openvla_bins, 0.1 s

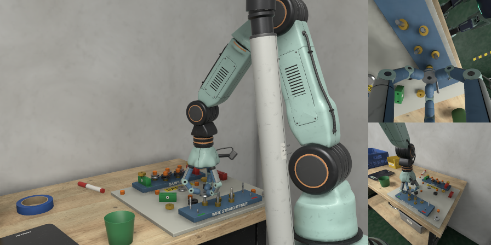R 61 215 1215, 3 98 19, -38 18 -90, 25, tips 0 -21 132, 18 10 132, -17 10 132. Base. Camera 509, -2 -98 -19

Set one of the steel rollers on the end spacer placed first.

128 130 128 128 128 128 18 128 128 128 128 128 128 128 128 128 128 128 128
